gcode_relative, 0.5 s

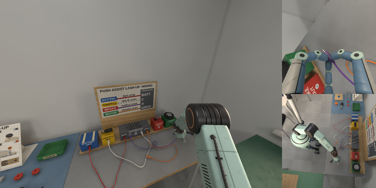R 521 -347 79, 27 -45 -85, -28 81 -51, 9, tips 0 -11 131, 12 6 132, -12 5 133. Base. Head -19 23. Camera 61 179 739, 87 -30 -39, -33 -94 0

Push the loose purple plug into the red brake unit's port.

G91 G1 X39.9 Y44.2 Z3.8 A-4.4 B-4.4 C28.1 S0.0
M100 (index) -1.5 0.0 -0.9
